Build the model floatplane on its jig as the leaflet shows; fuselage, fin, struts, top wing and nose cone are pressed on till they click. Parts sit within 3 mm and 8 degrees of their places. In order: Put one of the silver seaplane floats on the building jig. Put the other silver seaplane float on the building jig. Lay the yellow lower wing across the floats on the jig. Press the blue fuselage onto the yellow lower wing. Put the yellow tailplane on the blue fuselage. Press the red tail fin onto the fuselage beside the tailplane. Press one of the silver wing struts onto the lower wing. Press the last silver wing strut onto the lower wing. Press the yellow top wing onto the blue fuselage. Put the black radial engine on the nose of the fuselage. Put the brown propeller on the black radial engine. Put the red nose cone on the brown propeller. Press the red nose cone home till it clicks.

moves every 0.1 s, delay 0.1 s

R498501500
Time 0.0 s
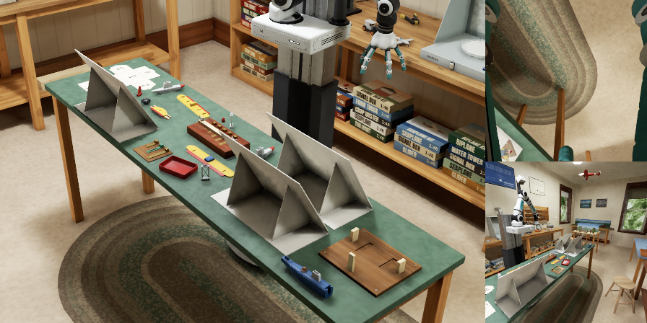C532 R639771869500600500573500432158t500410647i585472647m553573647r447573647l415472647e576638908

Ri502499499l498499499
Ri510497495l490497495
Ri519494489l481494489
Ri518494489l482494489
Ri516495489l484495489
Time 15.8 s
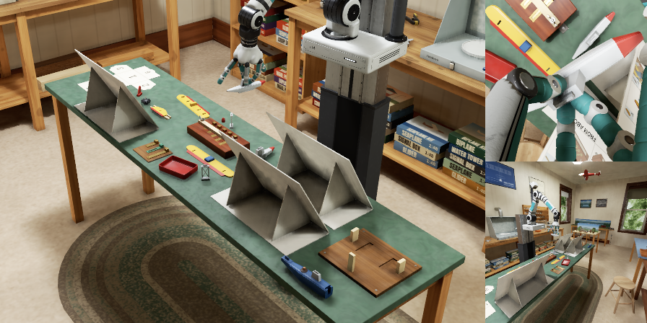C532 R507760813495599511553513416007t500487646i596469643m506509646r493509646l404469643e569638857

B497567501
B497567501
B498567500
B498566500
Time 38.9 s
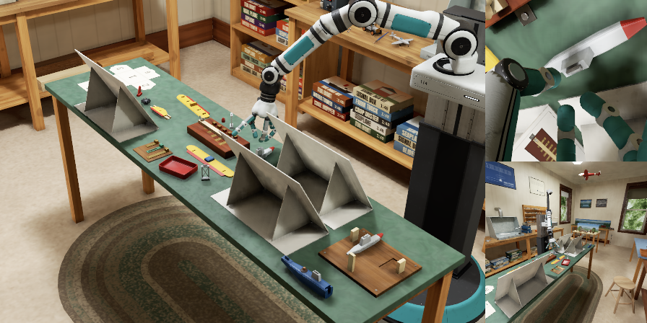C532 R518822815483597481573500431028t500479646i613463629m513518647r487518647l387464629e603696816

R500521497
R499521497500500500500
R498518496
R497513496
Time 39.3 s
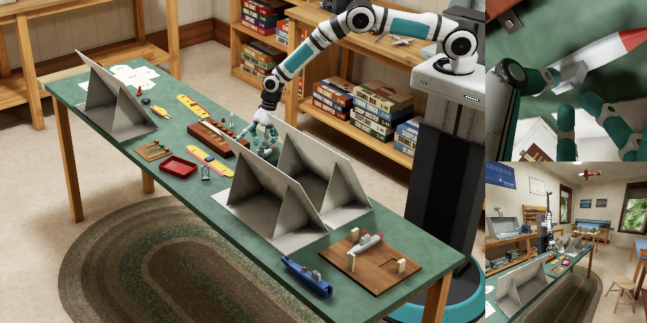C532 R519831815482597481573500431028t500479646i613463629m513518647r487518647l387464629e602702816

R497509497
hold
hold
hold
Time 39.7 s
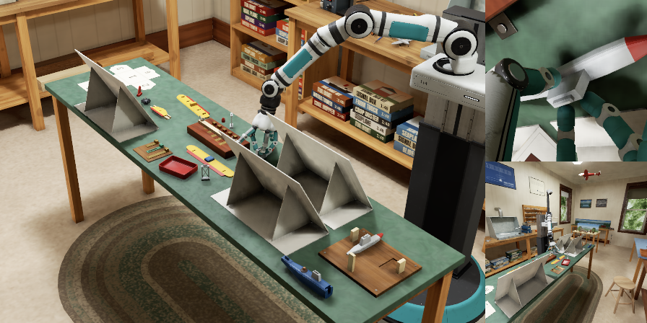C532 R518834814482597481573500431028t500479646i613463629m513518647r487518647l387464629e601705815

hold
hold
hold
R500501499
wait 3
Rt500503500m498497500r502497500
Rt500504500m497496500r503496500
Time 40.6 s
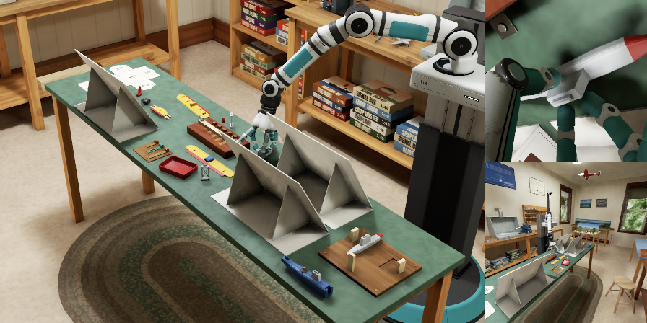C532 R518834814482597481573500431027t500479646i613463629m513518647r487518647l387464629e602705815

Rt500505500m497495500r503496500
Rt500505500m497495500r503496500
Rt500505500m497495500r503496500
Rt500505500m496495500r503496500
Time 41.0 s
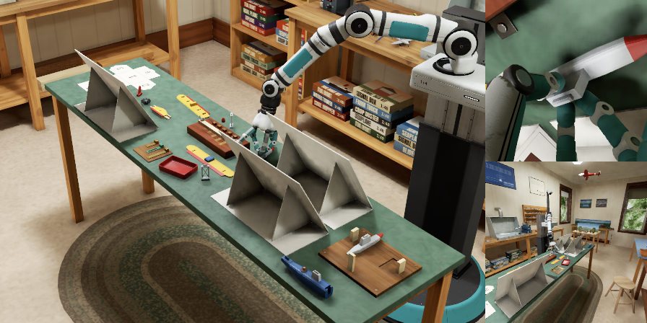C532 R518834814482597481573500431016t500485647i613463629m509513647r490513647l387464629e602705815

Rt500501500m496495499r503495499
Rt500502499m498498498r501498499
Rt500511493i497501502m494491493r506492494l503501503
Rt500521486i494502505m490485488r510486489l506502505
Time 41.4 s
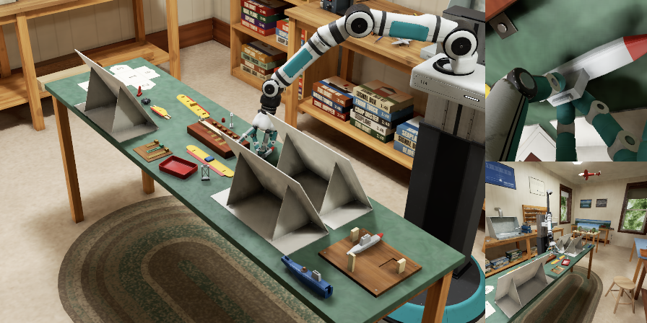C532 R518834814482597481573500431011t500485647i612463629m507510647r492511647l387464629e602705815

Rt500526481i494502505m487481484r513482484l506502505
Ri494502505r512482485l506502505
Ri494502505m488481485r512482486l506502505
Rt500524483i494502504l506502505
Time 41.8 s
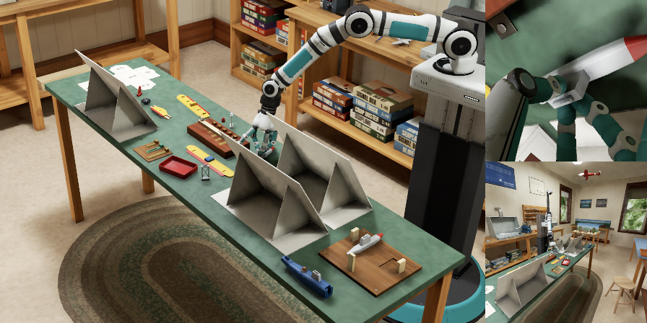C532 R518834814482597481573500431007t500488646i605466635m506509646r494509645l394466635e602705815

Ri494502504m489481486l506502504
Ri494502504r511482486l506502504
Ri493502504l507502504
R500496499i493502504l507502504
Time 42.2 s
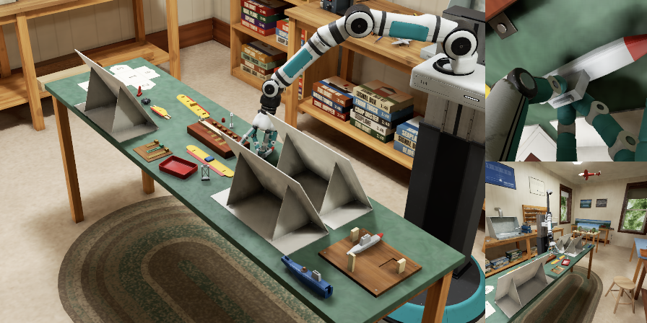C532 R518834814482597481573500431008t500488646i598468640m506509646r494510646l401468640e602705815

R501488501i493502504
R503481503i494502503l505501502
R507478503500501500500
R511473503l504501502
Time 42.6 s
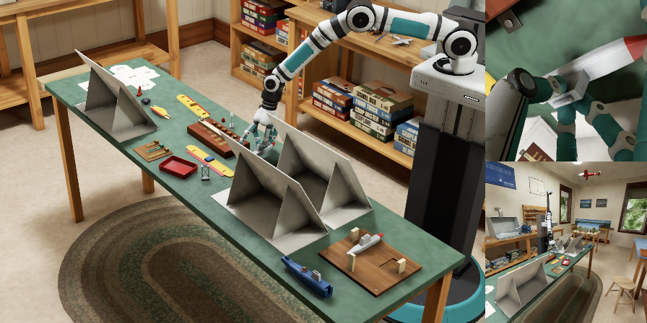C532 R520828815482596481573500431008t500488646i590471645m506509646r494510646l408470644e602700816

R517466505500501499500
R521459506500502499500
R523455506
R525454505501502499500m490480486r510482487
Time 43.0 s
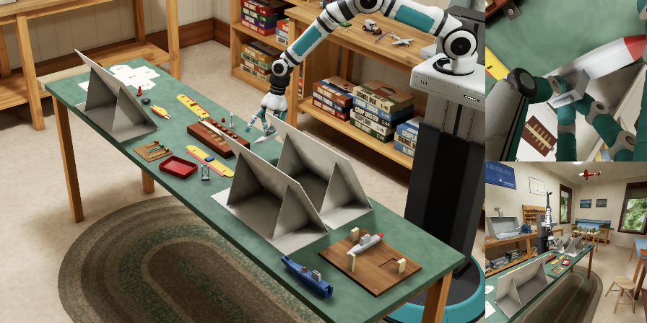C532 R528812818481596481571500429007t500488646i589471645m506509646r494510646l411471645e608683817

R526454503501502499500
R526454498500502499500
R526455492500503499500
R526457484501503499500
